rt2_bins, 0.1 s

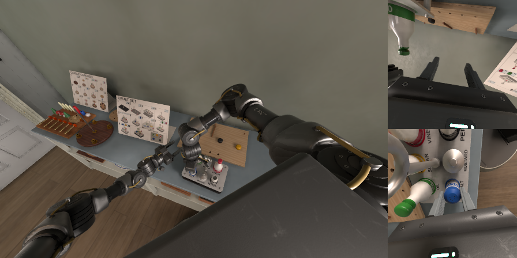R 398 -169 108, -1 -3 -100, -77 63 -1, 36. L 555 -137 144, 35 -92 -14, 93 36 0, 62. Base. Camera 120 -34 816, 58 -29 -76, -45 -89 0

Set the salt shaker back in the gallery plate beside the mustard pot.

0 128 128 125 128 128 128 255 128 128 128 128 128 128 112 128 128 128
